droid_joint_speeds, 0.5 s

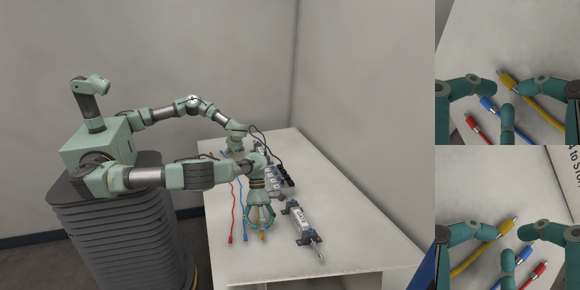R joints 98 20 -122 68 -134 117 -16, 589 -309 27, -8 -60 -79, -91 -28 30, 28, tips 0 -22 132, 19 11 133, -19 11 132. L joints 98 15 -125 66 -129 116 -14, 590 280 26, -9 60 -79, 91 -28 -31, 28, tips 0 22 132, 19 -11 133, -19 -11 133. Torso joints 287. Base. Camera 419 -860 718, 7 87 -49, 99 -13 -9

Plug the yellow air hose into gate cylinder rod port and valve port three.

[-0.06, 0.00, 0.00, -0.04, 0.00, -0.05, 0.01, 0.80, 0.000, 0.000, 0.000, 0.000, 0.000, 0.000, 0.000, 0.000, 0.000, -0.06, -0.01, 0.00, -0.05, 0.00, -0.04, 0.01, 0.80, 0.000, 0.000, 0.000, 0.000, 0.000, 0.000, 0.000, 0.000, 0.000, 0.000, 0.000, 0.000, 0.000]
